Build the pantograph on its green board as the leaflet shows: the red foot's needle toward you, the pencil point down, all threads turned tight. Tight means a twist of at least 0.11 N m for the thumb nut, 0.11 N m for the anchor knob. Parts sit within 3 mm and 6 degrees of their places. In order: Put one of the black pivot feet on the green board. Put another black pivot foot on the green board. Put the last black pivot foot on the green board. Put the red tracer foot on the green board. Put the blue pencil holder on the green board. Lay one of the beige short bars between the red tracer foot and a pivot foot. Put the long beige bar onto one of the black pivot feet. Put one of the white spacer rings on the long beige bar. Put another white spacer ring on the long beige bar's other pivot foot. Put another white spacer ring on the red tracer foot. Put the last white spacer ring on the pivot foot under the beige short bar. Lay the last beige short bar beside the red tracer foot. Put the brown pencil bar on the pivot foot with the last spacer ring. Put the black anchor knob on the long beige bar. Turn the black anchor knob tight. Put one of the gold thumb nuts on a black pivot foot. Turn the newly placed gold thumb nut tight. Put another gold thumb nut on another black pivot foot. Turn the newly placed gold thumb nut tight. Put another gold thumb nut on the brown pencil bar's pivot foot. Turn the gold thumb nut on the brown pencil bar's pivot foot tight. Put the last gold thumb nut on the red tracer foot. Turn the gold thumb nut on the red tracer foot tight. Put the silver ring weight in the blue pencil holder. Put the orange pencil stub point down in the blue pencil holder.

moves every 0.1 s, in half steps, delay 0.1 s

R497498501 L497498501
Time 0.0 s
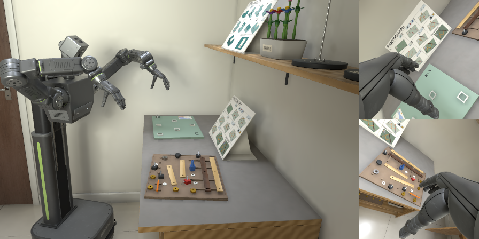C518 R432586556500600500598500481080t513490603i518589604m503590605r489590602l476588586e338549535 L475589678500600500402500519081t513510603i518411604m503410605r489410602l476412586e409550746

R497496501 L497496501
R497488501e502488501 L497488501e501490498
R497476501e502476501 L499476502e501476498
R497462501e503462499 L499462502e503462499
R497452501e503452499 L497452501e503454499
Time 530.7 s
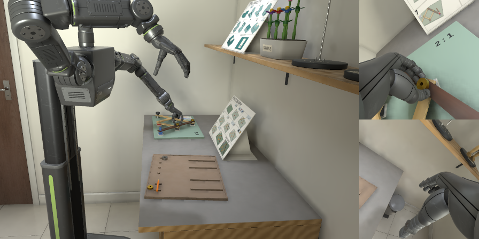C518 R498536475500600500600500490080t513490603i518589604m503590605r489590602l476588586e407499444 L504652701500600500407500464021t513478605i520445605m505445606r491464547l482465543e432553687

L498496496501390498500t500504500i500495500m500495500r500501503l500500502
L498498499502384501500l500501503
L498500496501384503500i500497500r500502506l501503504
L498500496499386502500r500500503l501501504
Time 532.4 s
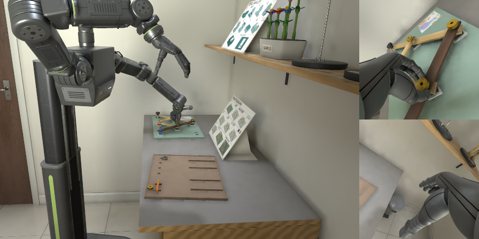C518 R498536475500600500600500490080t513490603i518589604m503590605r489590602l476588586e407499444 L504652701500600501524501403022t513478605i520444605m505444606r492466555l482467550e448564679

L498498499500502500500t500496500i500505500m500506500
Lt499500500i500502500m500501500
Lt500494498i499502499m500503498r500500499l500500499
Lt501487496i499505498m500505497r500500498l500500498
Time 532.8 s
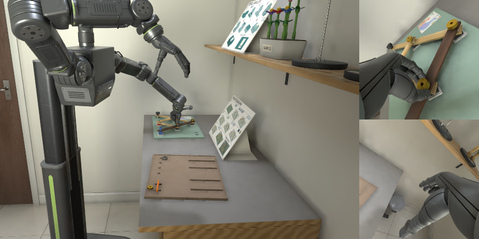C518 R498536475500600500600500490080t513490603i518589604m503590605r489590602l476588586e407499444 L504652701500600501523501403020t513479605i520446606m505446606r492466555l482467550e448564679

L498500499500516500500t501484495i499507497m500507496r500500497
L497500498500544500500m500507497l501500498
L496500500500572500500t501485496i499508498r500500498l501500498
L497500498500594500500r500500498
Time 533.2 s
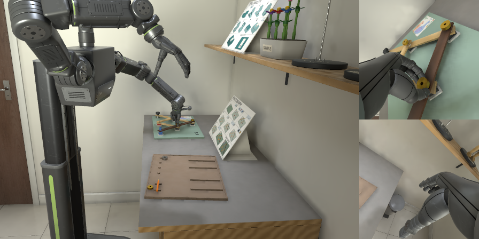C518 R498536475500600500600500490080t513490603i518589604m503590605r489590602l476588586e407499444 L504652701500600501508501400017t513476604i520446605m505447605r492466553l483467548e446563680

L497498498500606500500r500500498l500500498
L498500499500612500500
L498500499498614499500r500500498l500500498
L498498499498616499500
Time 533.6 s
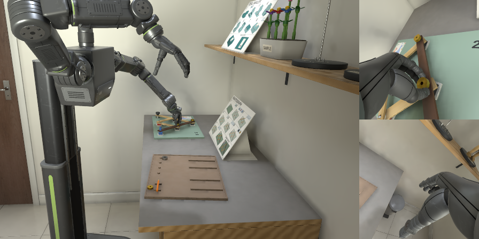C518 R498536475500600500600500490080t513490603i518589604m503590605r489590602l476588586e407499444 L504652701500600501446501416017t513476604i520446605m505447605r492467551l482467546e437557685

L498498499498610499500
L496500500499598502500r500499498l500499498
L497500501500574500500
L500500500499542497500
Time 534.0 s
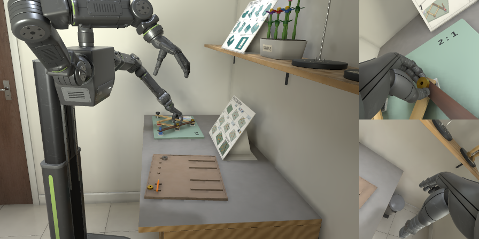C518 R498536475500600500600500490080t513490603i518589604m503590605r489590602l476588586e407499444 L503652701499600500406499466017t513476604i520446606m505447605r492466548l482466544e432553687

hold
hold
Lr500499499l500499500
hold
Lt500493498i499504499m500503499
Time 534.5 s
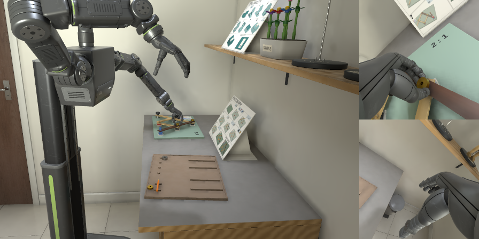C518 R498536475500600500600500490080t513490603i518589604m503590605r489590602l476588586e407499444 L504652701500600500403500477017t513476604i520446605m505447605r492465547l482465543e432553687

L500498500t500499500i500500501m500501500r500501501l500501500
L498498499500486500500t500501500i500499500m500499500
L498496499500466500500t500501500i500498500m500498500
L497494498502438501500t500501500i500498500m500497500
L498494499500412500500t500502500i500497500m500497500
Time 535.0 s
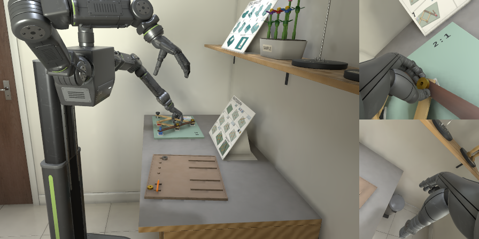C518 R498536475500600500600500490080t513490603i518589604m503590605r489590602l476588586e407499444 L504652701500600500405500470021t513478605i520444606m505445605r492466548l482466543e432553687

L498496499501394498500t500505500i500495500m500494500r500500502l501500503
L498498499500386500500t500504500r500501503
L497498498502384501500r500501503l500499504e549532480
L498498496501384503500m500499500r500500505l500501503
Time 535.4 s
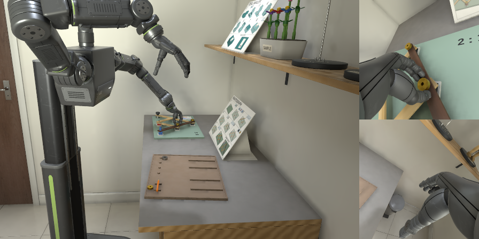C518 R498536475500600500600500490080t513490603i518589604m503590605r489590602l476588586e407499444 L504652701501600499445500416030t513482605i520439606m505439605r492467550l482466546e436557685

L499498497502388501500i500500499r499499503l500501503
L498500499502396501500r500499503
L498500499500420500500
L499500497499454502500l500500501
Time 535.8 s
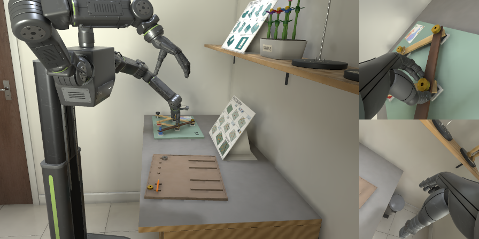C518 R498536475500600500600500490080t513490603i518589604m503590605r489590602l476588586e407499444 L504652701501600500502500400031t513483605i520439605m505438605r492466554l482467549e443562681

Lr500500501
hold
L497498501
hold
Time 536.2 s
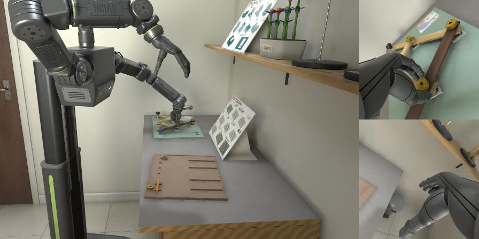C518 R498536475500600500600500490080t513490603i518589604m503590605r489590602l476588586e407499444 L504652701500600500523500403031t513483605i520439605m505438605r492466555l482467550e447565679

hold
hold
hold
L497498501
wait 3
Lt500495500i500504500m500505500
hold
Lt500495500i500504500m500505500
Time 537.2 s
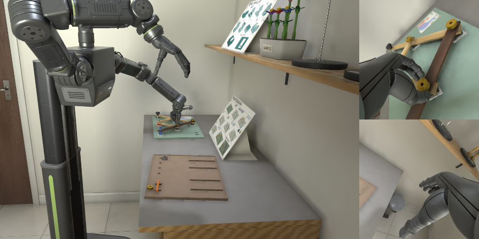C518 R498536475500600500600500490080t513490603i518589604m503590605r489590602l476588586e407499444 L504652701500600500522500403025t513479605i520442605m505442605r492466555l482467550e447565679

Lt500495500i500504500m500505500
Lt500498500i500504500m500505500
Lt500501500i500504501m500506500
L498498499500502500500t500498499i499500500m500501499
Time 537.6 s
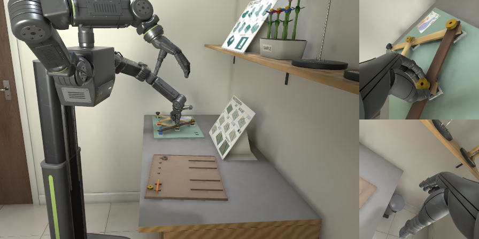C518 R498536475500600500600500490080t513490603i518589604m503590605r489590602l476588586e407499444 L504652701500600500522500403020t513479605i520446605m505446606r492466555l482467550e447565679

L498498499500506500500t500491498i499501499m500503498r500500499
L499500497500530500500t501484496i499504498m500504497r500500497l501500498
L498500499501558498500t501483495i499506498m500507497
L497500498501584498500i499507498
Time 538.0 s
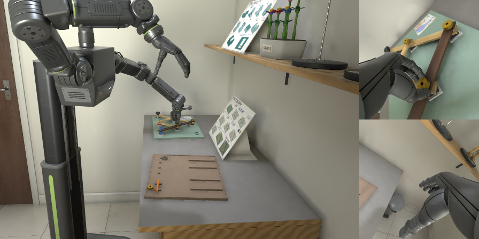C518 R498536475500600500600500490080t513490603i518589604m503590605r489590602l476588586e407499444 L504652701500600500506500400017t513476604i520445605m505446605r492466553l482467548e444563681

L496500500500600500500t501486496r500500498l500500498
L496500500500610500500r500500498
L498498499500612500500t500486496r500500498l500500498
L498500499500608500500r499500498l501499498
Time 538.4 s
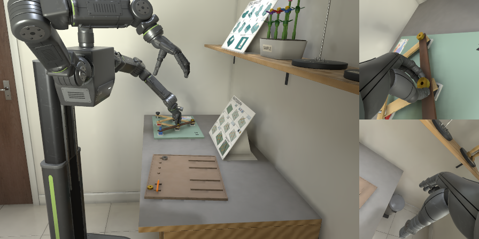C518 R498536475500600500600500490080t513490603i518589604m503590605r489590602l476588586e407499444 L504652701500600500453500412017t514476604i520445605m506447605r492466551l482467547e438559684

L498500499498594499500
L498498499498562499500r500500498l500500498
L498498499498530499500
hold
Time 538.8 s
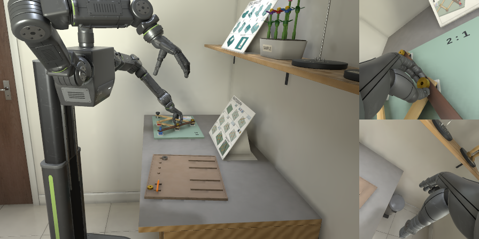C518 R498536475500600500600500490080t513490603i518589604m503590605r489590602l476588586e407499444 L504652701500600500416500446017t513476604i520445605m506447605r492466549l482466544e432554687

hold
Lr500499499l500499499
Lt500489497i500505499m499505499
Lt500496499i500502499m500502499l501500500
L498498499500496500500t500501500i500499500m500499500r500501501l500501501
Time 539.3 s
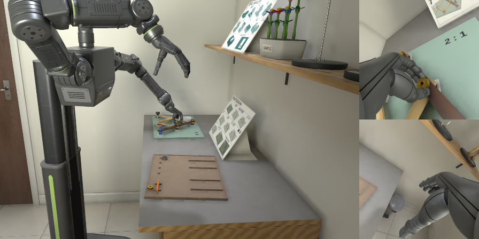C518 R498536475500600500600500490080t513490603i518589604m503590605r489590602l476588586e407499444 L504652701500600500415500448017t513476604i520445605m505446605r492466548l482466543e432554687

L498496499500472500500t500501500
L498494499500444500500t500502500i500498500m500498500
L499496497501418498500t500502500i500497500m500498500
L499496497502400501500t500505500i500495500m500494500r500500501l500500501e540524484
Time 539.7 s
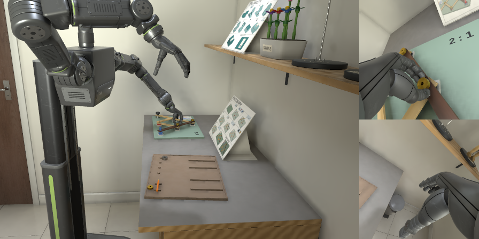C518 R498536475500600500600500490080t513490603i518589604m503590605r489590602l476588586e407499444 L504652701500600499424500436021t513478605i520444605m505445605r492467549l482467544e433555687

L498498496502392501500r500500503l501501502
L499498497502390501500l501500504
L498500499500396500500r499499504
L498500499500408500500l500500502
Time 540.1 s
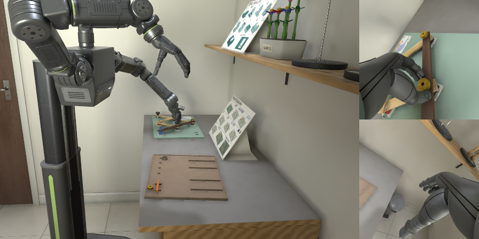C518 R498536475500600500600500490080t513490603i518589604m503590605r489590602l476588586e407499444 L504652701500600500485500401031t513483604i520439605m505439605r492467552l482467547e442561682

L498500499500438500500t499500500r500499503l500500502
Lr500500502
L498498499
Ll500500501
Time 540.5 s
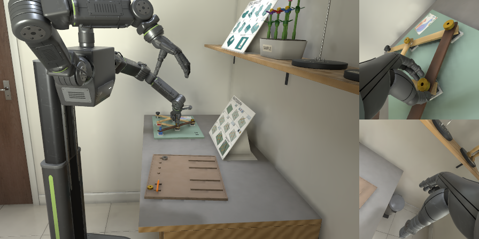C518 R498536475500600500600500490080t513490603i518589604m503590605r489590602l476588586e407499444 L504652701500600500519500402031t513483604i520439605m505439605r492466555l482467549e446564680

hold
Lt500497500i500502500m500503500
Lt500495500i500504500m500505500
Lt500495500i500504500m500505500
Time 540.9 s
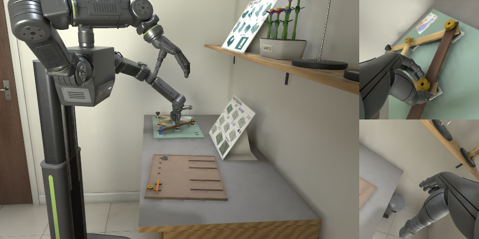C518 R498536475500600500600500490080t513490603i518589604m503590605r489590602l476588586e407499444 L504652701500600500520500402027t512480605i520440605m505441605r492466555l482467550e446564679

Lt500495500i500504500m500505500
Lt500495500i500504500m500505500
Lt500501500i500504500m500505500
Li500504501m500500499
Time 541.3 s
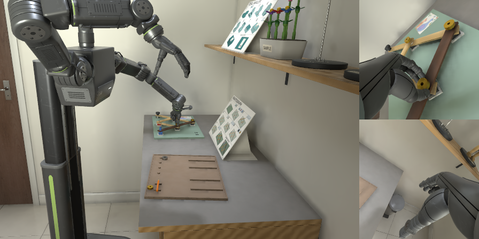C518 R498536475500600500600500490080t513490603i518589604m503590605r489590602l476588586e407499444 L504652701500600500519500402020t512478605i520445605m505445606r492466555l482467550e446564679

Li500505500m500499499
hold
Lt501488497i499504498m500506498l500500499
L498498499500504500500t502481495i499506497m499509497r500500497l501500498
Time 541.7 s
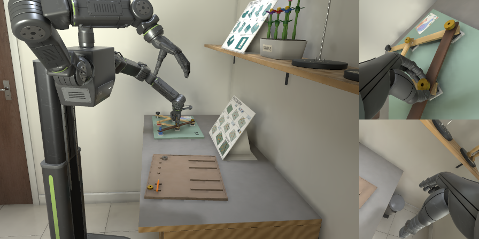C518 R498536475500600500600500490080t513490603i518589604m503590605r489590602l476588586e407499444 L504652701500600500520500402021t512480605i520448606m505445605r492466555l482467550e446564680

L498500499500512500500t501486496i499505498m500507498
L498500499500522500500t501485496i499507498m500508498l501500498
L498500499500528500500t501483495i498509497m500509497r500500498l501500498
L497500501500532500500t501482494i498510497m499510496r500500498
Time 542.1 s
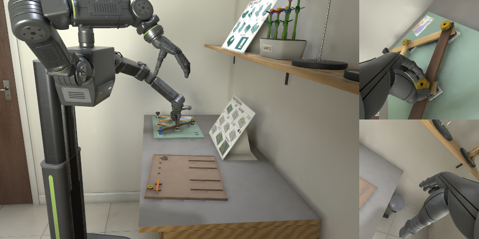C518 R498536475500600500600500490080t513490603i518589604m503590605r489590602l476588586e407499444 L504652701500600500511500401017t513477604i520447605m506447605r492466552l483467548e445564680

L498500499500532500500r500500498l500500498
L498500499500532500500t501479493i499510497m499510496r500500498l500500498
L498498499500532500500t501477492i499512496m500511495r500500498
L498500499501532498500t500479493i499511496m500511496r500500498l500499498
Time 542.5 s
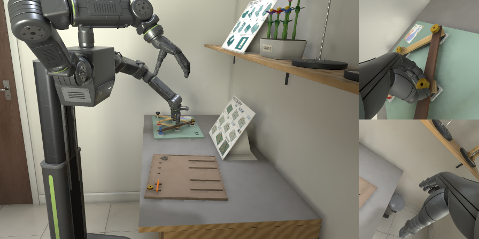C518 R498536475500600500600500490080t513490603i518589604m503590605r489590602l476588586e407499444 L504652701500600500489500401016t514477604i520448605m505447605r492466550l482467545e442561682

L498500499501532498500t500482494i498509497m500509496r500499498
L497500501500534500500
L498498499500534500500t500479493i498510497m499510496l500499499
L497498501500532500500t501477491i498511496m499512495r500499499
